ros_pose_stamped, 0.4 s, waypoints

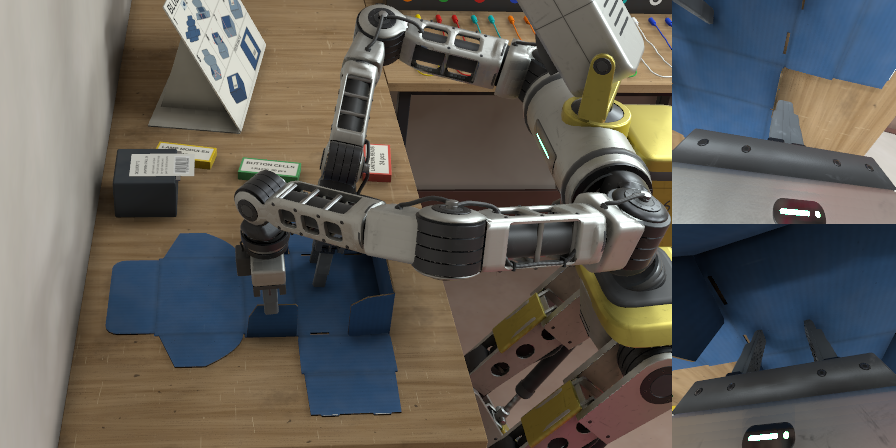R 442 -50 16, 14 0 -99, -1 100 0, 55. L 529 126 81, -8 -11 -99, -2 99 -11, 0. Base. Camera 595 1378 1093, -10 -82 -57, -99 9 5
right_pose: {position: {x: 0.4418, y: -0.0501, z: 0.0159}, orientation: {x: -0.004, y: 0.998, z: 0.000, w: 0.070}}
right_gripper: {position: 0.0549}
left_pose: {position: {x: 0.5289, y: 0.1262, z: 0.0806}, orientation: {x: 0.008, y: -0.998, z: 0.054, w: 0.040}}
left_gripper: {position: 0.0000}
base: {forward: 0.0000, left: 0.0000, turn_left: 0.000}

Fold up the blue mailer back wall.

right_pose: {position: {x: 0.4416, y: -0.0504, z: 0.0061}, orientation: {x: -0.005, y: 0.998, z: 0.001, w: 0.068}}
left_pose: {position: {x: 0.5565, y: 0.1081, z: 0.0867}, orientation: {x: 0.009, y: -0.992, z: 0.004, w: 0.127}}
left_gripper: {position: 0.0300}
